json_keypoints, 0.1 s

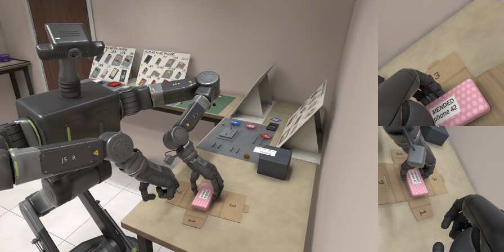R 433 -6 128, 0 0 -100, 55 84 0, 12, tips 17 28 106, 18 66 108, 6 43 74, -10 40 66, -22 39 60. L 448 200 21, 9 -1 -100, -95 -30 -8, 50, tips 15 -13 124, 21 -78 125, 4 -79 125, -12 -80 121, -27 -74 109. Base. Camera 859 -424 633, -56 71 -43, 79 62 0
{"right": {"points": [432.8, -6.4, 248.0, 424.2, -19.7, 128.0, 441.6, 7.0, 128.0], "thumb": [17.3, 27.8, 106.4], "index": [17.6, 65.9, 107.6], "middle": [5.9, 43.3, 74.1], "ring": [-9.8, 40.2, 65.6], "little": [-21.5, 39.4, 59.6]}, "left": {"points": [437.5, 201.1, 140.4, 414.3, 189.1, 18.1, 481.3, 210.0, 23.6], "thumb": [14.7, -13.3, 124.2], "index": [20.7, -78.4, 125.4], "middle": [4.4, -79.2, 125.1], "ring": [-12.3, -79.7, 121.3], "little": [-27.4, -74.1, 109.3]}, "base": [0.0, 0.0, 0.000]}

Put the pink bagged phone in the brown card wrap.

{"right": {"points": [433.0, -6.2, 247.9, 424.4, -19.5, 127.9, 441.6, 6.9, 127.9], "thumb": [17.4, 27.6, 106.5], "index": [16.9, 65.5, 107.7], "middle": [5.8, 43.6, 73.9], "ring": [-9.9, 40.2, 65.7], "little": [-21.3, 39.5, 59.2]}, "left": {"points": [436.9, 201.6, 138.5, 420.2, 191.4, 16.7, 474.8, 208.5, 21.3], "thumb": [14.7, -14.3, 124.2], "index": [20.7, -77.9, 125.5], "little": [-27.4, -74.0, 109.4]}, "base": [0.1, 0.1, 0.000]}
